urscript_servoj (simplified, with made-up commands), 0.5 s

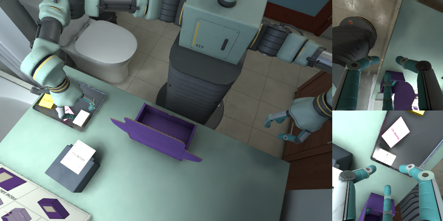R joints 117 48 -110 80 -109 113 -1, 544 -355 98, 2 2 -100, -99 12 -2, 60, tips 0 -38 147, 33 19 147, -33 19 147. L joints 123 64 -88 115 -104 125 57, 382 292 180, 8 -18 -98, 73 68 -6, 44, tips 0 30 147, 26 -15 147, -26 -15 147. Torso joints 251. Base. Camera 702 17 745, -38 -11 -92, -37 93 4
right: servoj([2.0480, 0.8457, -1.9170, 1.3985, -1.9045, 1.9676, -0.0129])
right: rq_move(147)
right: set_thumb([0.000, -0.038, 0.147])
right: set_index([0.033, 0.019, 0.147])
right: set_middle([-0.033, 0.019, 0.147])
left: servoj([2.1494, 1.1153, -1.5388, 2.0106, -1.8163, 2.1746, 0.9899])
left: rq_move(176)
left: set_thumb([0.000, 0.030, 0.147])
left: set_index([0.026, -0.015, 0.147])
left: set_middle([-0.026, -0.015, 0.147])
set_torso([0.251])
set_base([0.000, 0.000, 0.0000])

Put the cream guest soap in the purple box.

right: servoj([1.9896, 0.8321, -1.9495, 1.3080, -1.9134, 1.9283, -0.1449])
right: rq_move(148)
left: servoj([2.1500, 1.1161, -1.5383, 2.0117, -1.8155, 2.1752, 0.9902])
left: rq_move(177)
left: set_thumb([0.000, 0.031, 0.147])
left: set_middle([-0.027, -0.015, 0.146])
